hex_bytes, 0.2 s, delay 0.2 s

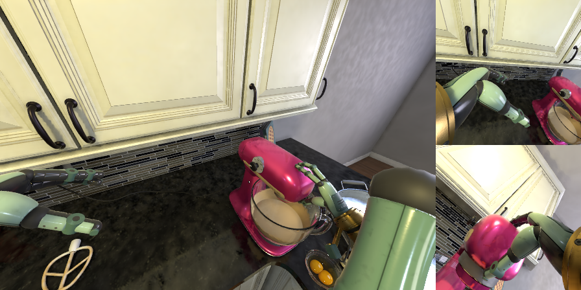R 244 322 315, -42 35 84, -13 -94 32, 81, tips 15 -21 98, 18 92 103, 4 93 103. L -165 157 128, 69 58 44, 56 -5 -82, 81, tips 13 10 103, 18 -89 104, 3 -89 105. Camera 633, 0 52 86, 100 0 0

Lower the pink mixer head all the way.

80B7F47FD7E47FF8000008008008008047F17FB8008008007FC7FD7FB7FF800801000800800800800800800800800800
